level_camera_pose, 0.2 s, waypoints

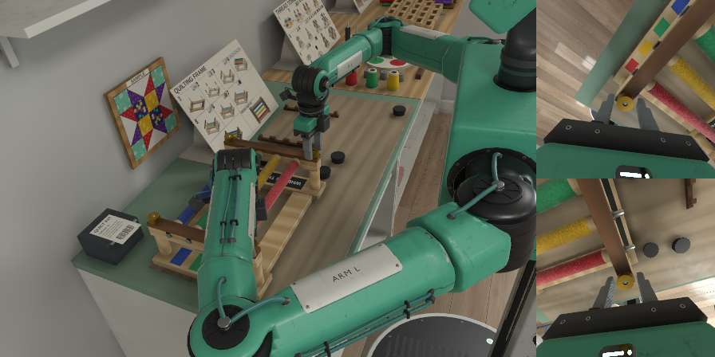R 52 700 1008, 0 100 0, 57 0 82, 41. L -111 700 675, 0 100 0, -3 0 100, 41. Base. Camera 1677, -6 61 79, 99 10 0
R513675502500600500557500582041 L472675419500600500497500600041 B500500500

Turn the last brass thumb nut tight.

R513675502500600501509499600041 L472675419500600500448500585041
